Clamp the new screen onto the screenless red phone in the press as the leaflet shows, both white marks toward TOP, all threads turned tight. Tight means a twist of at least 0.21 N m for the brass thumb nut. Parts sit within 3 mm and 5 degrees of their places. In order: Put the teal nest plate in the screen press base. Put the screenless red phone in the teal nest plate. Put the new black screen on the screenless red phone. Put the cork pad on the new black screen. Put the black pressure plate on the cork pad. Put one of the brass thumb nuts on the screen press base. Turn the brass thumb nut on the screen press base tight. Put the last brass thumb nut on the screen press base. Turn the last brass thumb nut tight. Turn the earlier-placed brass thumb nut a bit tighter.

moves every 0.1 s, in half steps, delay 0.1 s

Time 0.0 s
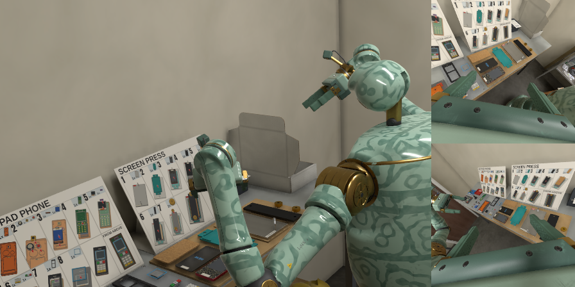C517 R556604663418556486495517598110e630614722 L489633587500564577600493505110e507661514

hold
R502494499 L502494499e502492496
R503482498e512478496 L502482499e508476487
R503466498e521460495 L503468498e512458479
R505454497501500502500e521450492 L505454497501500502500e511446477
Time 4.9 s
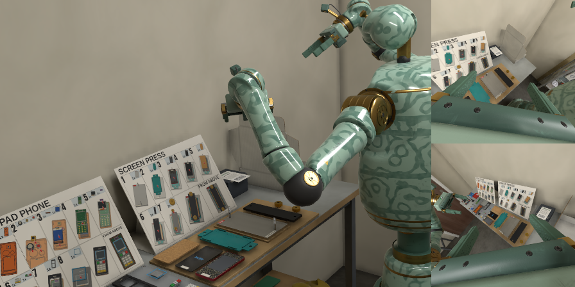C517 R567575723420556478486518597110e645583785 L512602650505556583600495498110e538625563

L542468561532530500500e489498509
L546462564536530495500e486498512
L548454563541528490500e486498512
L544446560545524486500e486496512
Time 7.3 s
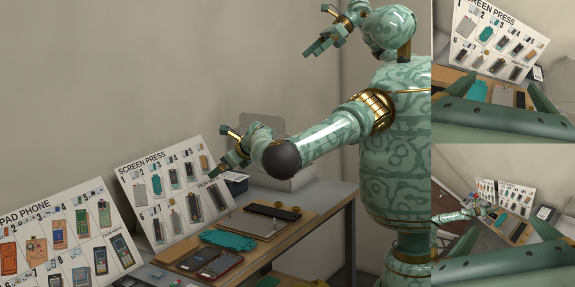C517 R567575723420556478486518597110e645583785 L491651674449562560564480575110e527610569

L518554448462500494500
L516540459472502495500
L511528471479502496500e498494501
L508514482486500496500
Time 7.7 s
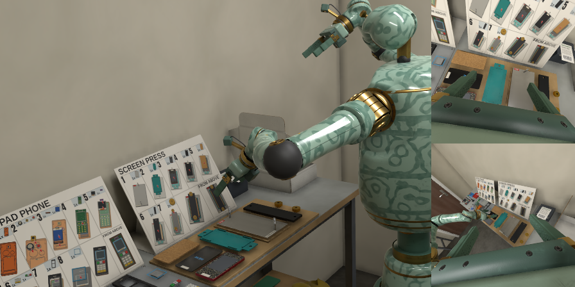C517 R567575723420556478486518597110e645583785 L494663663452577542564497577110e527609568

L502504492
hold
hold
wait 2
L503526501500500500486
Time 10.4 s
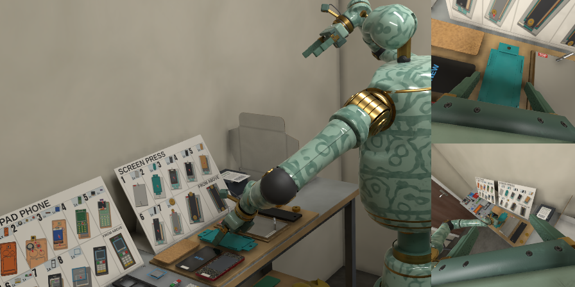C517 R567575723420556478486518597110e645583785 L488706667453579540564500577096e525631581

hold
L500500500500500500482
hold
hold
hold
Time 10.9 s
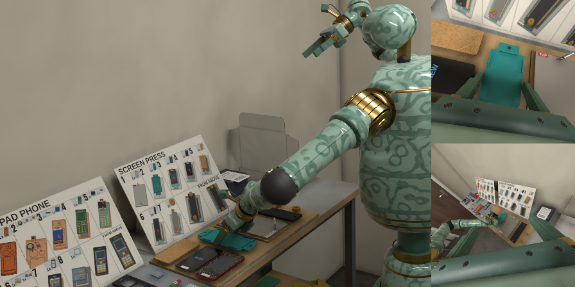C517 R567575723420556478486518597110e645583785 L488706667453579539564500577083e525631582

hold
L502498499500500500492
L502490499
L500476500
L500456500
L499438498
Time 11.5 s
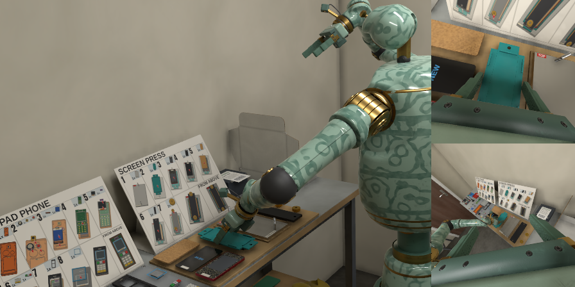C517 R567575723420556478486518597110e645583785 L488704667453579539564500577083e525630581

L510432510
L531434530
L551452549
L566478563e486530547
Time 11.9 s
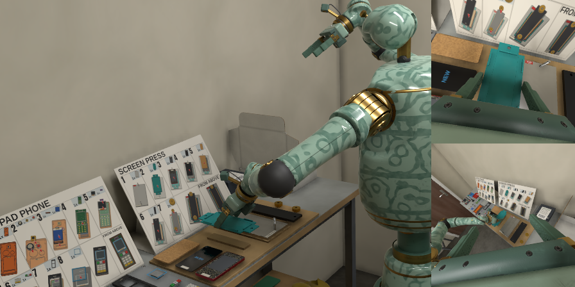C517 R567575723420556478486518597110e645583785 L491690670453579539564500577083e524625580

L568496567
L564500563
L555502551
L544508540
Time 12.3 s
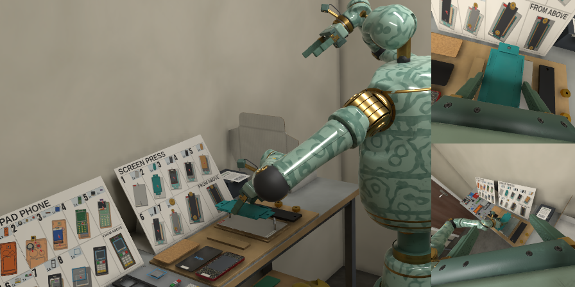C517 R567575723420556478486518597110e645583785 L505687684452579539564500577083e521633591

L529516527
L514520513
L505518501
hold
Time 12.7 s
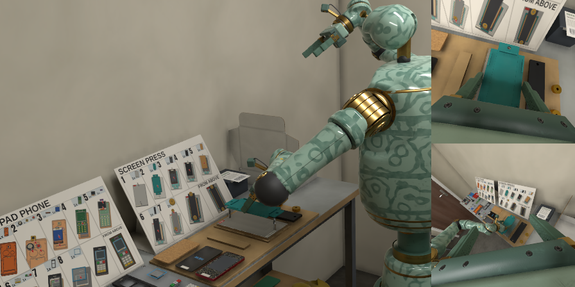C517 R567575723420556478486518597110e645583785 L512691690452579539564500577083e522639598

hold
hold
L498500501
L495502503
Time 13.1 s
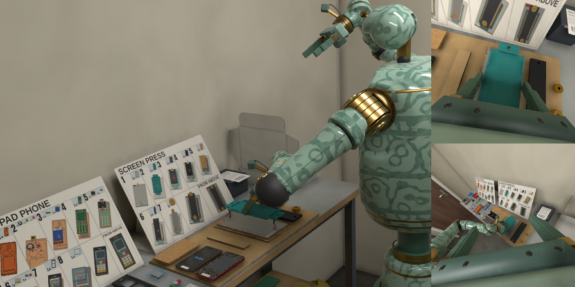C517 R567575723420556478486518597110e645583785 L512692690453579539564500577083e522640598

L494504506
L492506507
L493504504
L493504504
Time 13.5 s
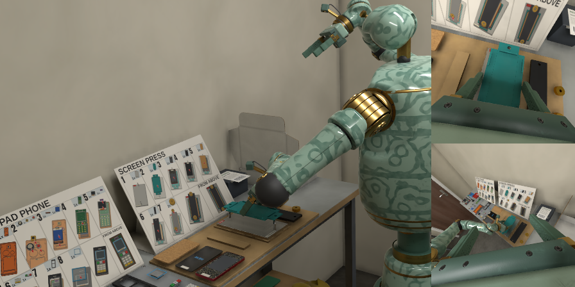C517 R567575723420556478486518597110e645583785 L510693691453579539564500577083e522640599

L495504503498500501500
L498504501
L500504500
L497502499
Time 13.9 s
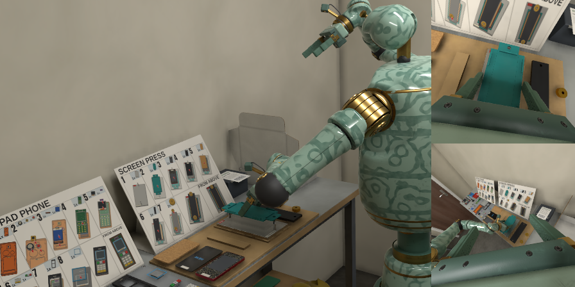C517 R567575723420556478486518597110e645583785 L509694692452579539564501577083e522640600

L499500498
L503500498
L504502500
L502502503
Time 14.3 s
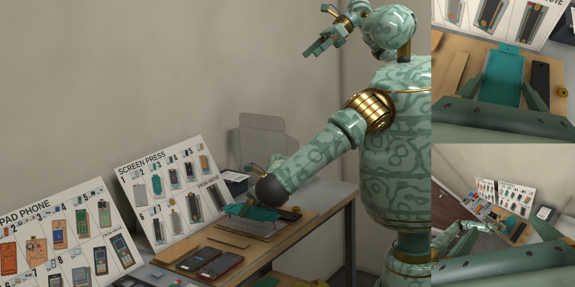C517 R567575723420556478486518597110e645583785 L509695691452579539564501577083e522641600

L500502504
L500504500
L501506497
L501508497
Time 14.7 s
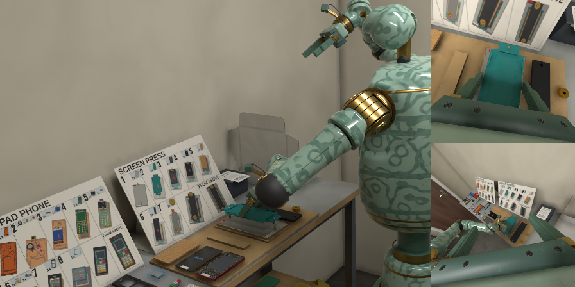C517 R567575723420556478486518597110e645583785 L509696692452579539564501577083e523641600

L502510499
L502510499
L500510500
L500508500
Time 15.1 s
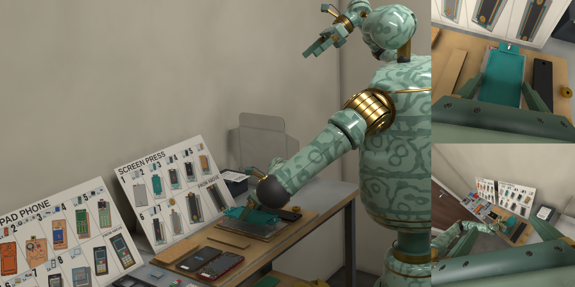C517 R567575723420556478486518597110e645583785 L509698692452579539564501577083e523642600

L500504500
L501502502
L499500503
L497498499
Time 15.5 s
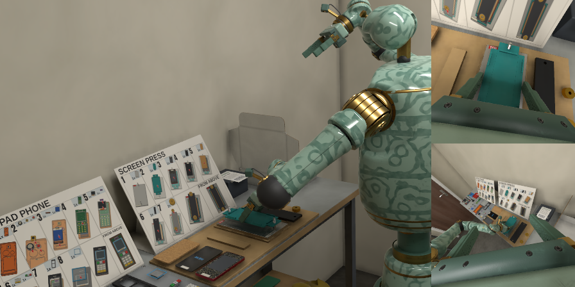C517 R567575723420556478486518597110e645583785 L509699692452579539564501577083e523642601

L498498497
L501498495
L505500497
L506500499
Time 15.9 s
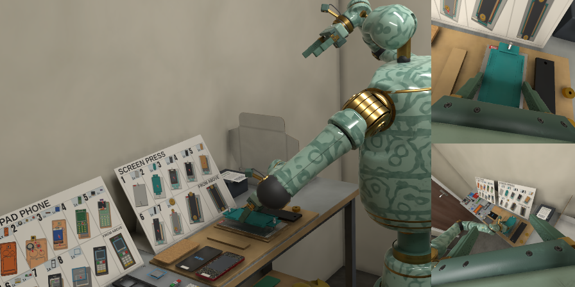C517 R567575723420556478486518597110e645583785 L509699692452579539564500577083e523642600

L504500502
L502500503
L499500503
L500500500
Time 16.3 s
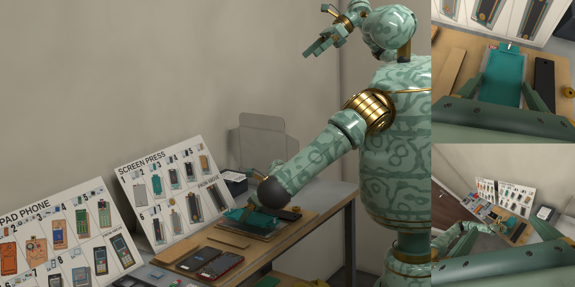C517 R567575723420556478486518597110e645583785 L509700692452579539564501577083e524643601

L501502497
L501506497
L500508500
L500510500
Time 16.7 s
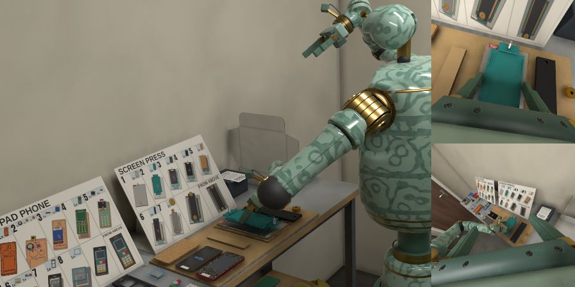C517 R567575723420556478486518597110e645583785 L509701692452579539564501577083e524643600

L502510499
L502508499
L502508499
L502510499
